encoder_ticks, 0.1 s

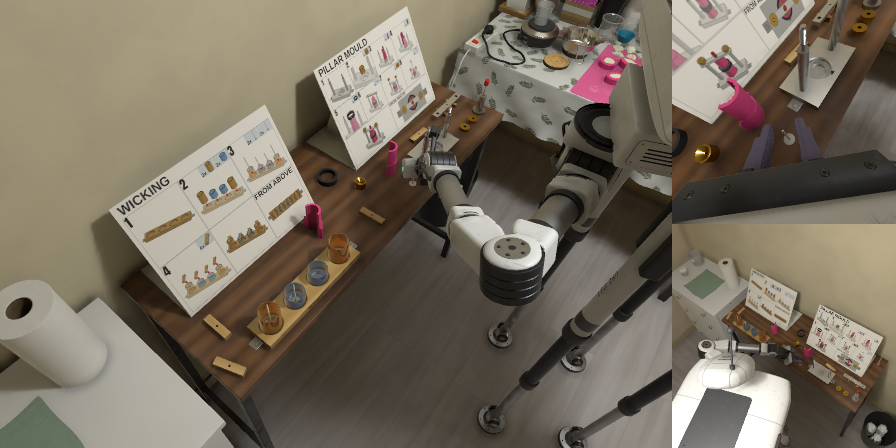R joints -72 99 107 143 103 29 -6, 583 -125 63, 26 -64 -72, -93 -38 0, 30. Torso joints 630. Base. Camera 528 782 961, 18 -58 -79, -96 -30 0
1226,3178,3268,3679,3217,2373,1980,30,630,0,0,2048

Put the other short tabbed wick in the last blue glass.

1226,3178,3268,3679,3217,2373,1980,0,630,0,0,2048
